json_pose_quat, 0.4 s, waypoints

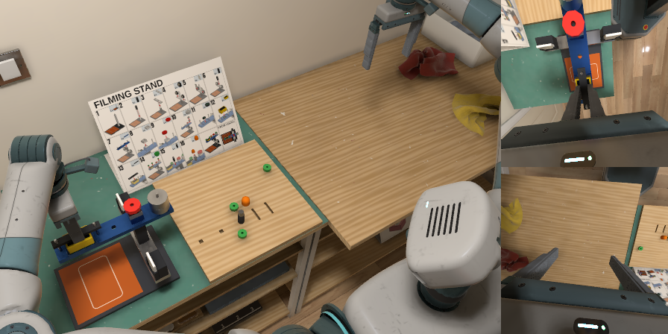R 682 -398 348, 0 0 -100, 0 100 0, 128. L 555 524 251, 0 0 -100, -100 -9 0, 17. Camera -92 431 1123, 57 -30 -76, -44 -90 2
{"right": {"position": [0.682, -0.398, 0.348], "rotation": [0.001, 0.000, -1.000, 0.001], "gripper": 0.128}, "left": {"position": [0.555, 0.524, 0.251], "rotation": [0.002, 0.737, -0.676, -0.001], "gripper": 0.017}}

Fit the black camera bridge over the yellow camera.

{"right": {"rotation": [0.001, 0.001, -1.000, 0.001]}, "left": {"position": [0.555, 0.525, 0.248], "rotation": [0.002, 0.737, -0.676, 0.000], "gripper": 0.000}}
